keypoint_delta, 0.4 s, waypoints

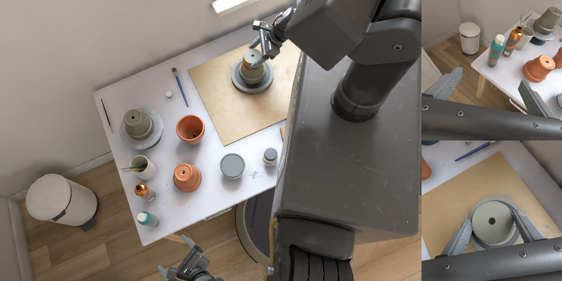R 47 1052 739, -58 81 1, -6 -5 100, 72. L -224 999 19, -62 61 49, 62 0 79, 100. Base. Camera 1212, -10 93 35, 99 11 0

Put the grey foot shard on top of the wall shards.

R500517500500500509501501490 L500500500 B500500500
